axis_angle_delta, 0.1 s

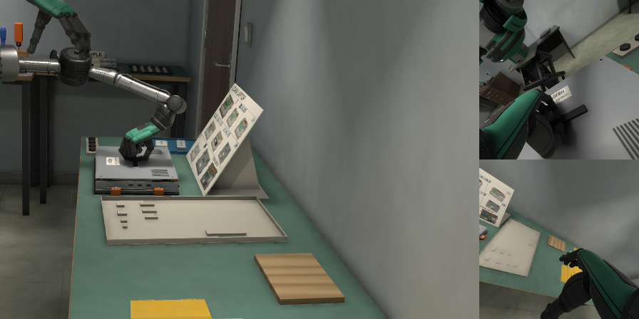R 438 -195 443, 0 0 -100, 100 0 0, 96, tips 15 -12 123, 21 106 124, 4 106 125, -13 107 122, -28 104 102. L 504 338 47, -8 1 -100, 94 34 -7, 3, tips 16 -33 108, 19 -57 109, 6 -45 63, -10 -43 56, -22 -42 51. Base. Camera 906 -1664 658, -4 96 -27, 99 6 8

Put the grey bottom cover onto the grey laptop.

right position: 0.0 0.0 0.0
left position: 0.0 0.0 -0.2; rotation: 0.16 0.63 0.76 1.3; gripper: 0.0; thumb: 0.3 -1.9 -1.3; index: 0.5 2.4 -2.1; middle: 0.0 0.0 0.0; ring: 0.0 0.1 0.0; little: 0.0 0.0 0.0
base: 0.0 0.0 0.0
